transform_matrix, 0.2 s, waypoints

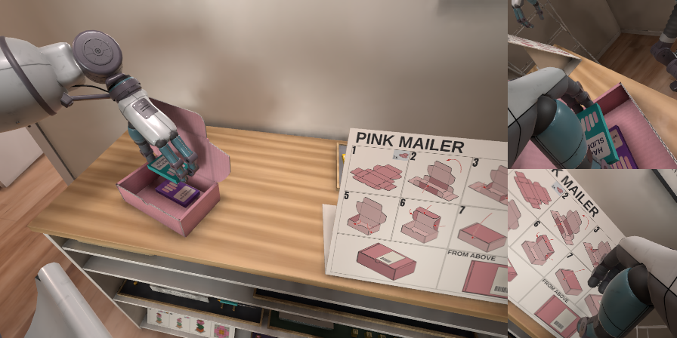R 607 -180 206, 22 -9 -97, 81 57 13, 51, tips 21 22 153, 30 94 154, 6 94 155. L 433 488 121, 7 0 -100, -12 99 0, 95, tips 21 -2 153, 30 -116 155, 6 -118 154. Base. Head 38 42. Camera 210 52 509, 59 46 -67, 61 -79 0
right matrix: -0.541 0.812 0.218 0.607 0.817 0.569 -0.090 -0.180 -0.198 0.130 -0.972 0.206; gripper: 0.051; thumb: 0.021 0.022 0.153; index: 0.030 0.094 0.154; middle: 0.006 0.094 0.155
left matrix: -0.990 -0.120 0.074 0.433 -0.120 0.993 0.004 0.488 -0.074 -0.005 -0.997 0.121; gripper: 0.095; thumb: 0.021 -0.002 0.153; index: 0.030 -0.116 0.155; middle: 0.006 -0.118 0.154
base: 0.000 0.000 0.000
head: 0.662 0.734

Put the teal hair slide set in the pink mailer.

right matrix: -0.542 0.812 0.218 0.607 0.817 0.569 -0.090 -0.180 -0.197 0.129 -0.972 0.206; gripper: 0.052; thumb: 0.022 0.022 0.153
left matrix: -0.990 -0.122 0.078 0.438 -0.121 0.993 0.013 0.493 -0.079 0.004 -0.997 0.111; gripper: 0.080; thumb: 0.022 -0.013 0.154; index: 0.029 -0.110 0.155; middle: 0.006 -0.113 0.155
